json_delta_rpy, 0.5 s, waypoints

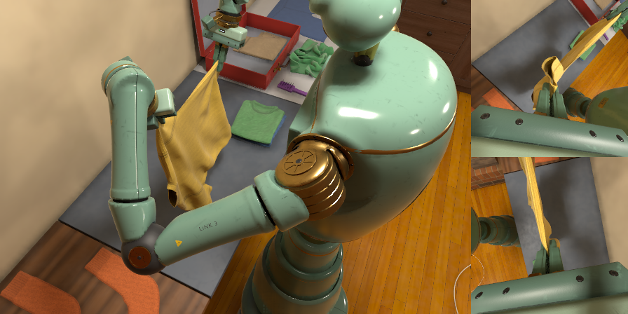R 416 -128 1221, 8 33 -94, 100 0 9, 3. L 414 165 1268, 17 -47 -87, -83 -54 13, 3. Base. Camera -1 624 1862, 27 -57 -78, -90 -44 1

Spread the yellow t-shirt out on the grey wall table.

{"right": {"position": {"x": -40.8, "y": -0.4, "z": 14.0}, "rotation": {"roll": 0.0, "pitch": -0.5, "yaw": -0.1}, "grip": 0.05}, "left": {"position": {"x": -41.4, "y": 0.1, "z": 14.1}, "rotation": {"roll": 0.2, "pitch": -0.5, "yaw": 0.2}, "grip": 0.05}, "base": {"forward": -0.1, "left": 0.0, "turn_left": 0.0}}
